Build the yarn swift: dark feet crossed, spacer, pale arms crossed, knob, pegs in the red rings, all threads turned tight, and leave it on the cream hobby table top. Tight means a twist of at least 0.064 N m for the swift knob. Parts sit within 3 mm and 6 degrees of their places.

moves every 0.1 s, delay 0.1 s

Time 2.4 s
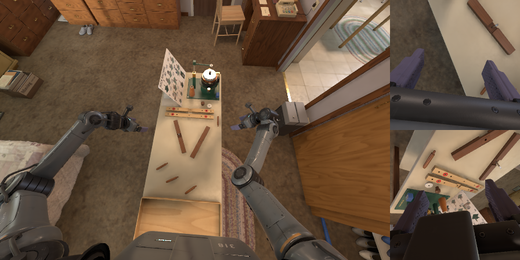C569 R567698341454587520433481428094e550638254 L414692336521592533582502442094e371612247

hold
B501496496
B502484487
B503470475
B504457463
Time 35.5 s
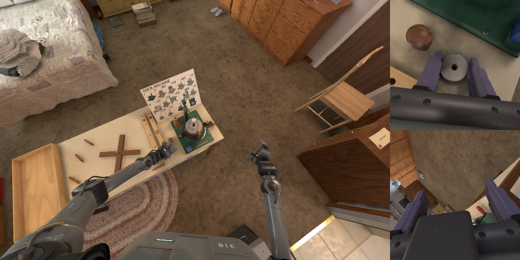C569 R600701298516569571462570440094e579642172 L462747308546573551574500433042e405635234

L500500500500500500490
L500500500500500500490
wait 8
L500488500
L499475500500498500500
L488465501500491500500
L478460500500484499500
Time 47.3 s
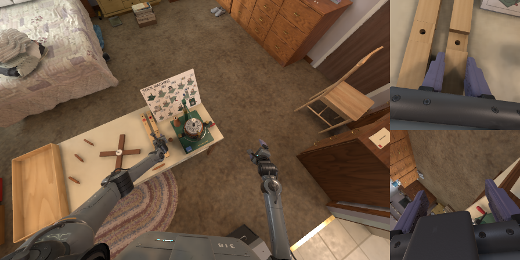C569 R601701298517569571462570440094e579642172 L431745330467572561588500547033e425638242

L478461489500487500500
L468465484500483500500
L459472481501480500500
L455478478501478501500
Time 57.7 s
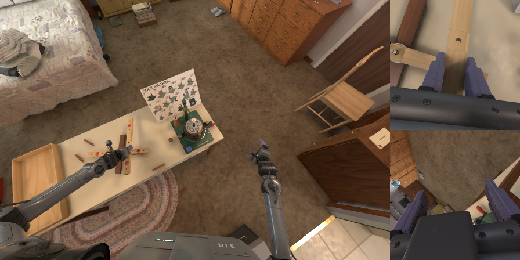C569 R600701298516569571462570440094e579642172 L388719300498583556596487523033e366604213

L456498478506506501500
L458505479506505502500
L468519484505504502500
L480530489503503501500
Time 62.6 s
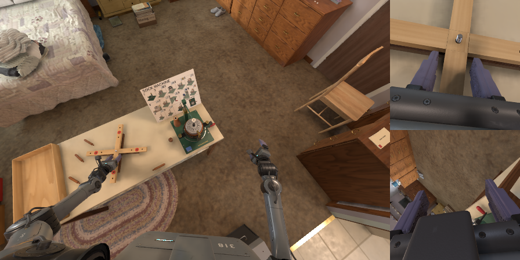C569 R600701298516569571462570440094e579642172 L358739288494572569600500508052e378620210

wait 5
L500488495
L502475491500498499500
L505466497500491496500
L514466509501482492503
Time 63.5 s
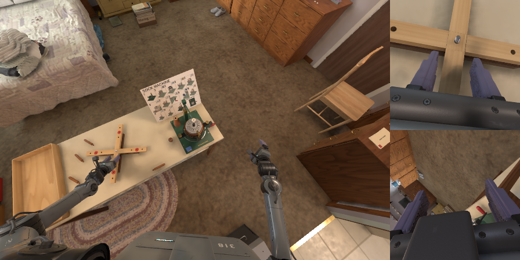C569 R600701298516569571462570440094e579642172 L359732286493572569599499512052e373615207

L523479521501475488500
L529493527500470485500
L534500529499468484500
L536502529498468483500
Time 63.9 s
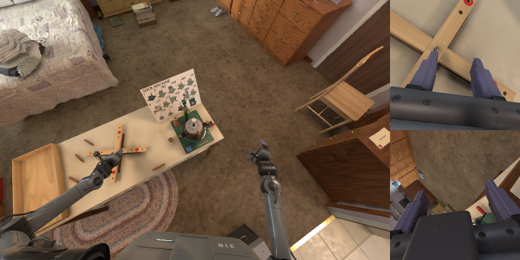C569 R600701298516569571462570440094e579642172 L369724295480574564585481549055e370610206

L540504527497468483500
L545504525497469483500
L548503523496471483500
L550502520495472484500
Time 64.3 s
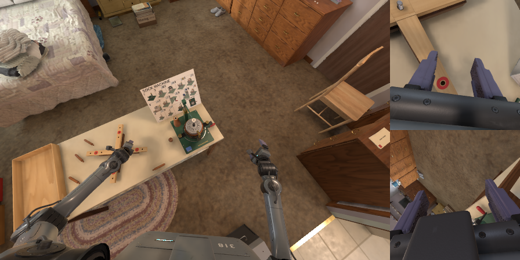C569 R600701298517569571462570440094e579642172 L388726307473583549545466583055e381623210

L551500518494474485500
L553500516493476485500e549529516
L554498514493478486500e552526517
L555497512492480487500
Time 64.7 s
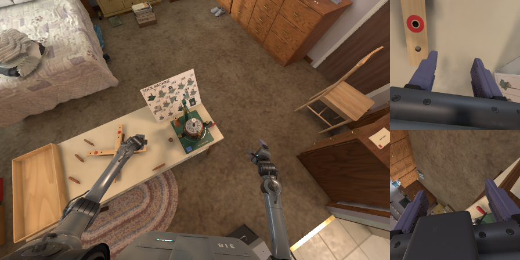C569 R600701298517569571462570440094e579642172 L410726315478593531502469595055e400636217

L555495511492481488500
L555495510491482489500
L556496507490484489500
L555497506491485490500
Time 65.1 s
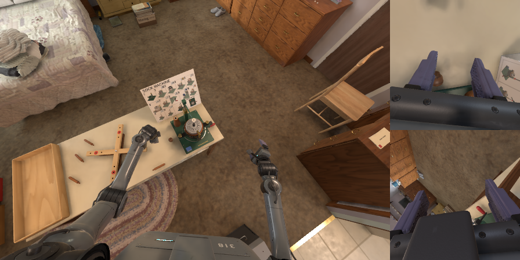C569 R600701298517569571462570440094e579642172 L435724320489599513470484594055e422643227

L549506505491487492500
L541515503492490494500
L523519502496495496500
L507518500
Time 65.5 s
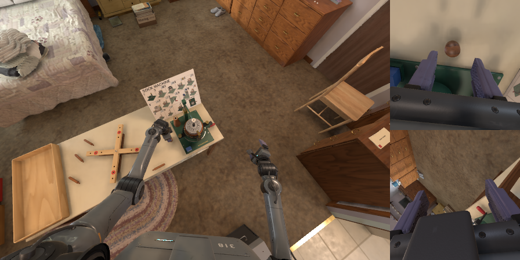C569 R600701298517569571462571440094e579642172 L455727322500600500453500588055e438642237

L498511499500500500500
hold
L500500501
hold
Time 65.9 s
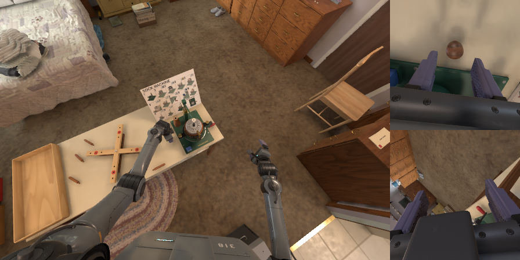C569 R600701298516569571462570440094e579642172 L456731322500600500453500588055e439641240

L500502500
L500509500
L500517500
L500525500
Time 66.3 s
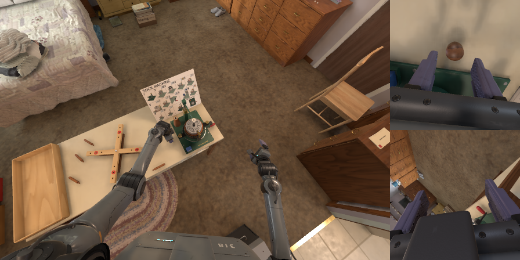C569 R600701298516569571462570440094e579642172 L456734321500600500453500588055e439640241

L500528501
L500524501
L500517500
L501509500
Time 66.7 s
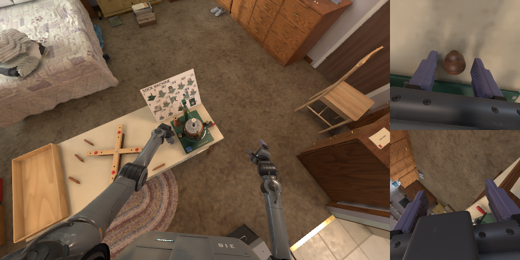C569 R600701298517569571462570440094e579642172 L455745322500600500453500588055e442636250

L501503500
hold
L499500500500500500460
L499500500500500500460
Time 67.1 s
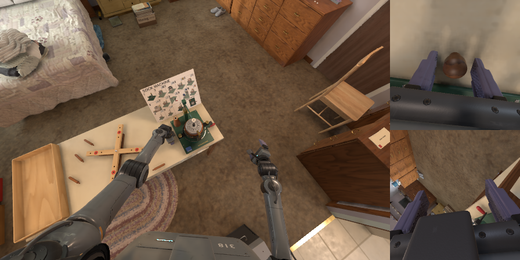C569 R600701298516569571462570440094e579642172 L456747322500600500453500588055e443634253

L500500500500500500460
hold
hold
L500499500500500500460
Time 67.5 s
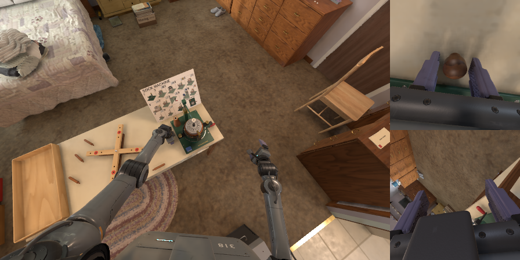C569 R600701298516569571462570440094e579642172 L456747321500600500453500588041e443634253

L500499500500500500466
hold
L500501500
hold
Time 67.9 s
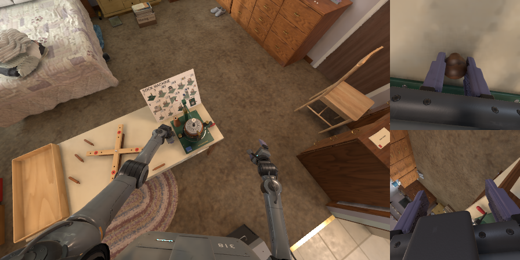C569 R600701298516569571462570440094e579642172 L456746321500600500453500588032e443634253

hold
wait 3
R498490505 L500488501
R496478511501500500500 L500475499
R495468517 L498467489
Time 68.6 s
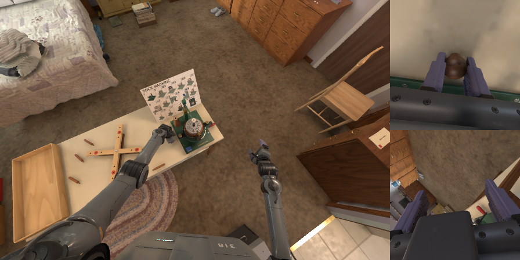C569 R600699299516569571462570440094e579642173 L456745322500600500453500588032e442635251

R494462519501500499500 L497464480
R494458522503500498500e503503514 L495466471
R493457523503500499500e504503516 L495469465
R493456523503500499500e503504519 L496476469
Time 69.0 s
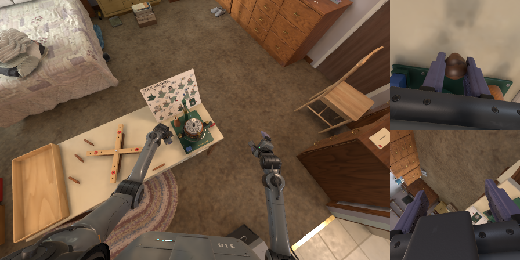C569 R597683307517567572463573442094e579643177 L455729314500600500453500588032e437644231

R494456523504500498500e503504520 L497483478
R494456523504500498500e504504523 L498491489
R493456523503500498500e504503526 L499497496
R493456523503500499500e504502529
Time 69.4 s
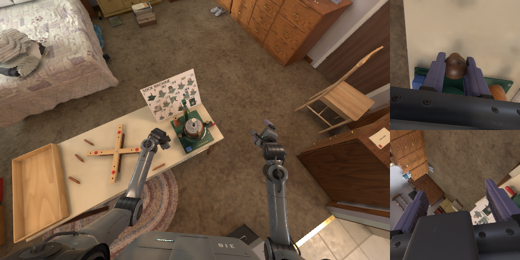C569 R594664317519563576465576446094e580645186 L453722304500600500453500588032e437647218

R493459522e505501530
R495468516501500499500e504500526
R497476512e503500519
R497488506e502500510
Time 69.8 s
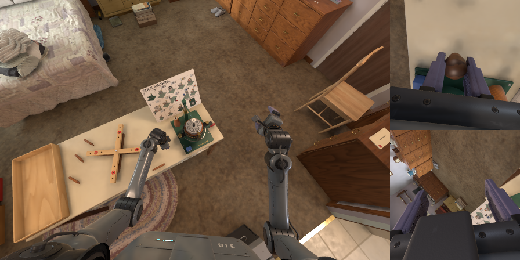C569 R592646326520560578466578448094e582645199 L453721304500600500453500588032e437647218

R499496502e501500503
Re500500499
hold
hold
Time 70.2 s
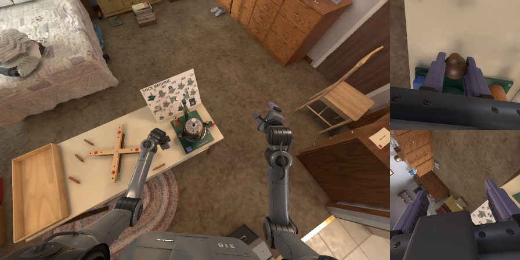C569 R591643328520560578466579448094e583645202 L453721304500600500453500588032e437647218

B502503506
B505507519
B508512533
B511517546
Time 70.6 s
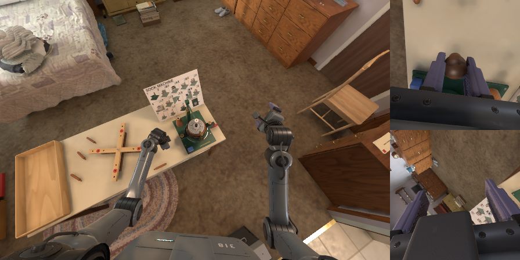C568 R585647334519560578467579448094e578650206 L447726309500600500452500588032e433651224

L499500500 B514522557
B516525565
B517527570
B518528572
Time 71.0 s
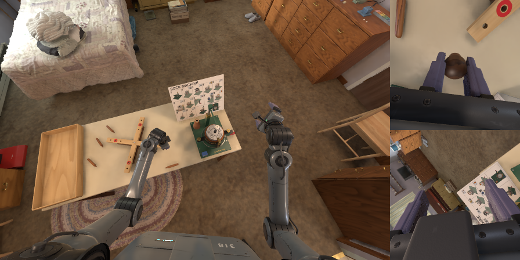C569 R587647330520560578466579448094e578649204 L449725307500600500453500588032e432651221

B518528572
B516526568
B515523562
B513520553
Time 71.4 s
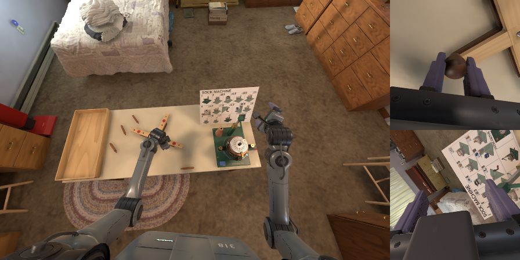C569 R583651332520560578466579448094e577653202 L445729307500600500452500588032e431654222

B510516542
B507511529
B504505514
hold
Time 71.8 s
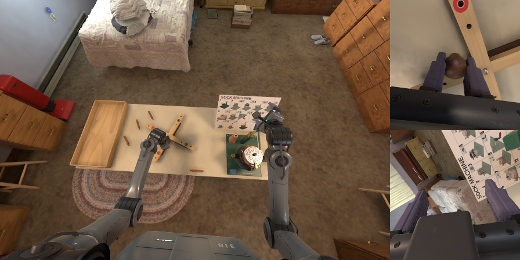C569 R587650331521560577466579449094e579652204 L449728308500600500453500588032e433653222

hold
hold
hold
hold
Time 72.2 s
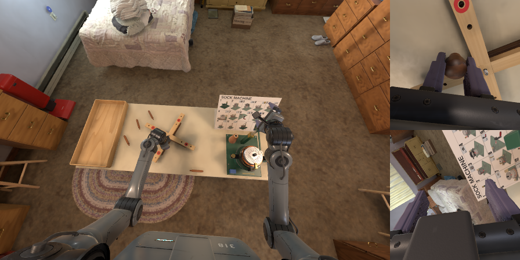C569 R588650330521560577465579449094e578652204 L450728308500600500454500589032e433653222

hold
L500500508500493500500
L500500516500484500500
L500498521500476500500
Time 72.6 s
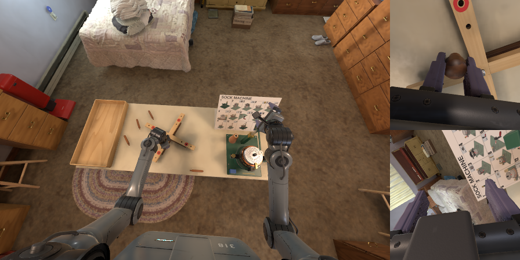C569 R588650330521560577465579449094e578652204 L450728310500600500447500585032e433653224

L500498521500471500500
L501498519500469500500
L501498518500469500500
L500498516500468501500
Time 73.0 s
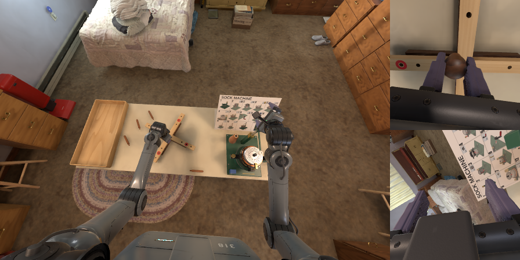C569 R588650330521560577465579449094e578652203 L450727318501600500419501559032e437651231

L500498514500468501500
L500499513501468500500
L500500513501468500500
L500501514500468500500
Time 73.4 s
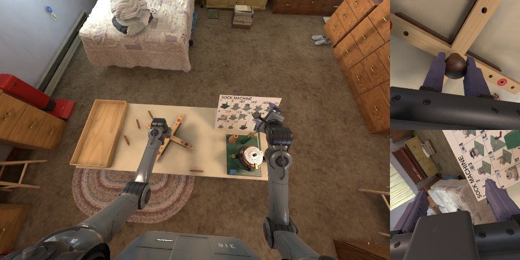C569 R588650330521560577465579449094e578652204 L450727325500600500400500508032e440649237

L501502514500469500500
L500508511500472500500
L500513507500476500500
L500516504500486500500
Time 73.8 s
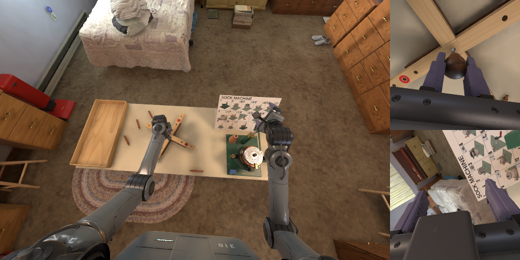C569 R588650330521560577465579449094e578652203 L450729330500600500407500463032e445646244

L500516502
L500510500
hold
hold
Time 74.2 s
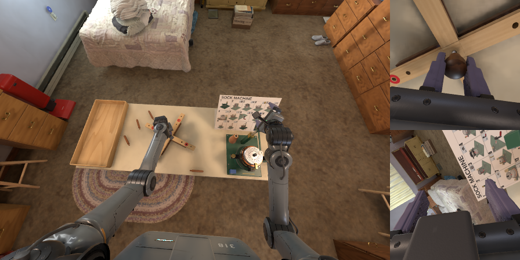C569 R588650330521560577465579449094e578652204 L450734331500600500410500456032e446644249

L501503500
L501505500500499500500
L501505500500491500500
L500504500500480500500
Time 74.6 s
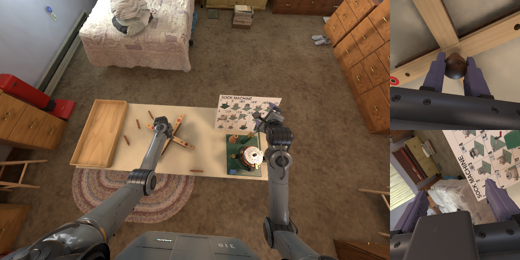C569 R588650330521560577465579449094e578652204 L451736331500600500411500454032e447644249

L500502500500468500500
L500502500500459501500
L500502500500457501500
L500502500500461500500
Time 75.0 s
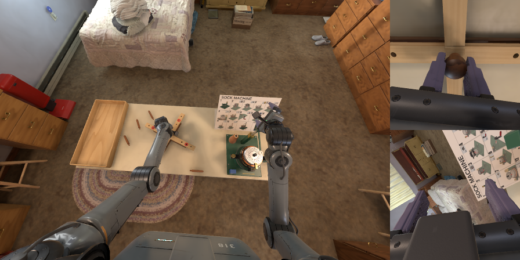C569 R588650330521560577465579449094e578652204 L451737331500600500446500416032e451642252

L500501499500476500500
hold
hold
L500505500
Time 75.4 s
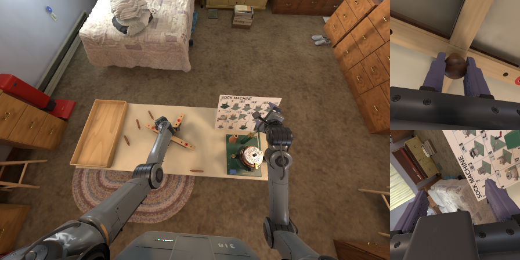C569 R588650330521560577465579449094e578652203 L451737331500600500473500404032e454639255

L500509500
hold
L500503499
hold
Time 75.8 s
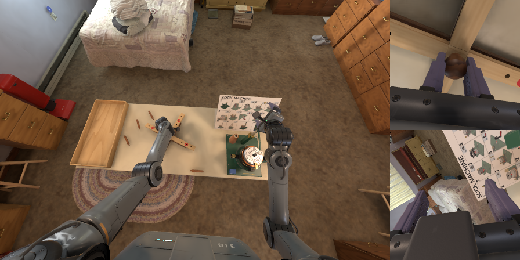C569 R588650330521560577465579449094e578652203 L451739331500600500473500404032e453639256

hold
L500503499500522500500
L500503500500544500500
L500503499500551500500
L500503499500552500500
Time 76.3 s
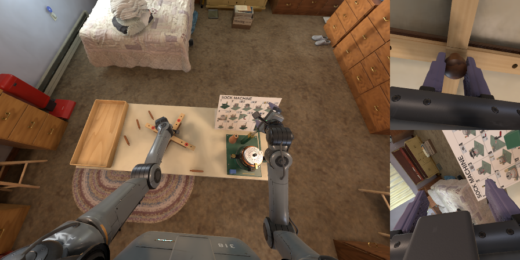C569 R588650330521560577465579449094e578652204 L451739331500600500444500417032e451640254

L500503499500552500500
L500503499500552500500
L500503499500553500500
L500503499500553501500
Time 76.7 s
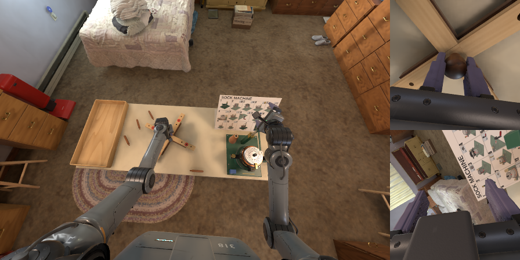C569 R588650330521560577465579449094e578652204 L451739331500600500404500470032e445643251

L500503499500552501500
L500503499500552500500
L500503499500553500500
L500503499500553501500
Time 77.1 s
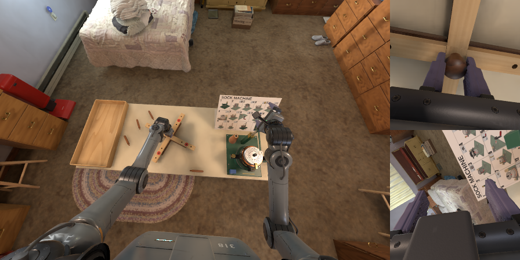C569 R588650330521560577465579449094e578652204 L451739331500600500416500555032e437643252

L500503499500552501500
L500503499500552500500
L500503499500553500500
L500503499501553500500
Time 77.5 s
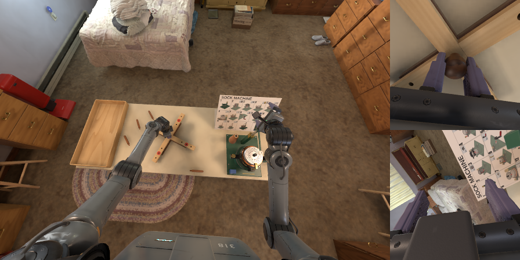C569 R588650330521560577465579449094e578652203 L451739331500600500480500598032e431640257

L500503499500552500500
L500503499500552500500
L500503499501552500500
L500503499501552500500
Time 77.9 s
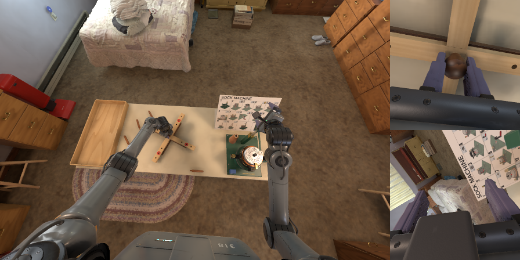C569 R588650330521560577465579449094e578652203 L451739331500600500555500584032e429635264

L500503499500553500500
L500502499500553500500
L500502499500552500500
L500502499500552500500
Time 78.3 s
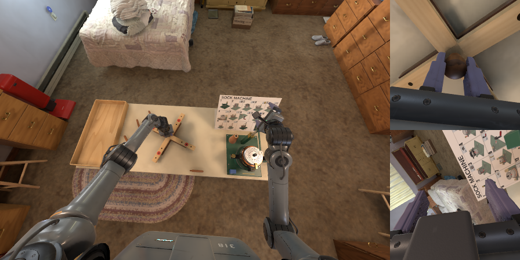C569 R588650330521560577465579449094e578652203 L451739331500600500595500530032e429630270

L500502499500553500500
L500502499500553500500
L500502499500552500500
L500502499500552500500
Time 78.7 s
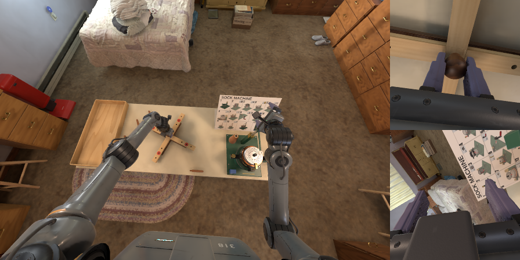C569 R588650330521560577465579449094e578652204 L451739331500600500584500446032e431626274

L501502499500552500500
L501502499500549500500
L500502498500531500500
L500502498500512500500
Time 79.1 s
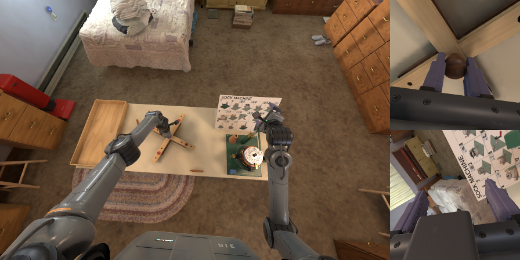C569 R588650330521560577465579449094e578652204 L451739331500600500524500403032e434623276

hold
hold
L500502498500500500514
hold
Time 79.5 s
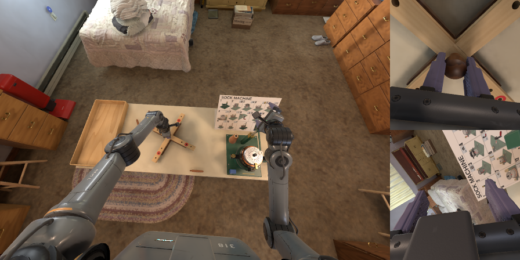C569 R588649330521560577465579449094e578652204 L450739331500600500514500401032e433623276

hold
hold
hold
hold
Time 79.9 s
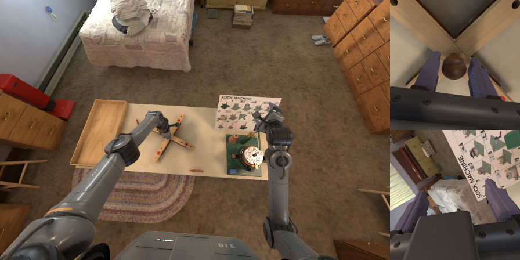C569 R588650330521560577465579449094e578652204 L450740331500600500515500401046e433623276

L500500500500497500500
L500500500500479500500e502499501
L500500500500459500500
L501500501500450500500
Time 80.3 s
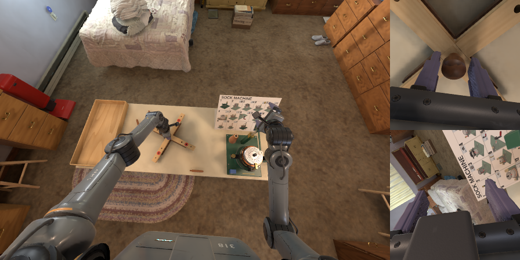C569 R588649330521560577465579449094e578652204 L450740331500600500528500404046e434623276

L500501500500448500500
L500500500500448500500
L499500500500448500500
L500500500500448500500
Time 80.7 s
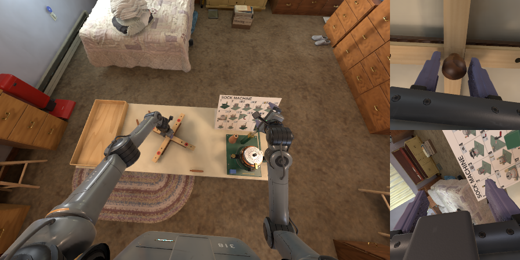C569 R588650330521560577465579449094e578652204 L451740331500600500587500451046e432625275

L501500500500448500500
L501500500500449500500
L500501500500449500500e494511488
L500500501500448500500
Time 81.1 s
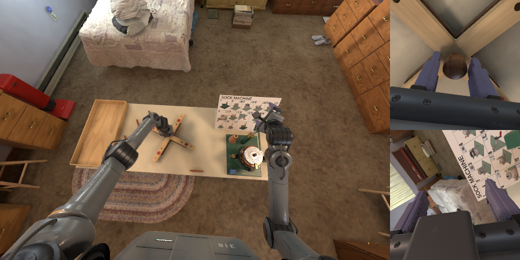C569 R588650330521560577465579449094e578652204 L451740331500600500596500527046e430628272

L499500499500448500500
L500500500500448501500
L500501500500448500500
L501500501500449500500
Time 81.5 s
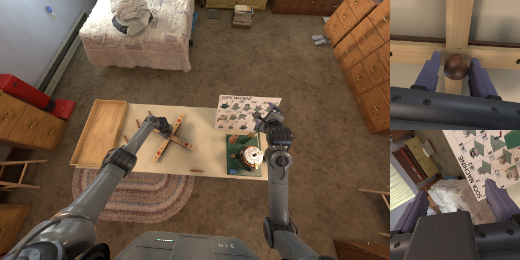C569 R588650330521560577465579449094e578652204 L450740331500600500547500588046e428633266

L500500500500449500500
L500500500500449500500
L500501499500448500500
L501500500500448500500
